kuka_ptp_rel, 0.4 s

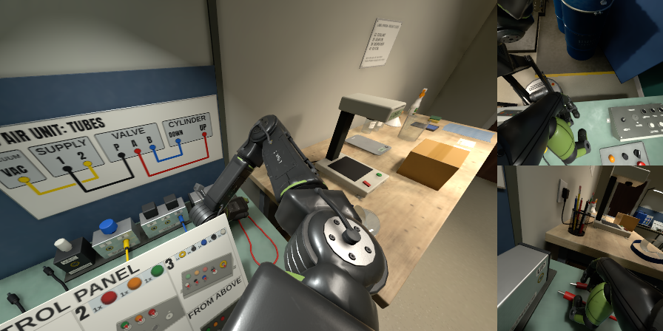R joints 100 50 -139 120 -117 103 19, 353 -406 30, 26 -33 -91, -46 -87 19, 14, tips 17 27 107, 18 67 108, 6 43 74, -10 40 66, -21 39 60. L joints 149 41 -128 109 119 -104 -123, 400 299 352, 56 39 -73, 82 -14 56, 12, tips 18 -28 106, 17 -66 108, 7 -44 74, -10 -40 66, -21 -39 60. Torso joints 442. Base. Head -56 36. Camera 72 -73 576, 45 -67 -59, -83 -56 0

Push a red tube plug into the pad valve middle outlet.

R: PTP_REL {A1 -0.40, A2 -0.12, A3 0.11, A4 -0.37, A5 -0.17, A6 -0.15, A7 -0.04}
R: GRIP(14.0)
L: PTP_REL {A1 -0.01, A2 0.01, A3 -0.01, A4 -0.07, A5 -0.02, A6 -0.02, A7 -0.07}
L: GRIP(11.9)
